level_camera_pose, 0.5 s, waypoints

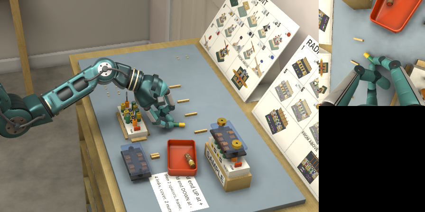R 51 857 1062, 54 84 -3, -84 54 5, 19, tips 0 29 105, 10 6 153, -10 6 153. Base. Camera 1737, 1 61 80, 100 -2 0
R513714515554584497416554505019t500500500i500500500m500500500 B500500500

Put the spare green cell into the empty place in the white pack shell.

R513712516554584498416554505004i489494494m512493493
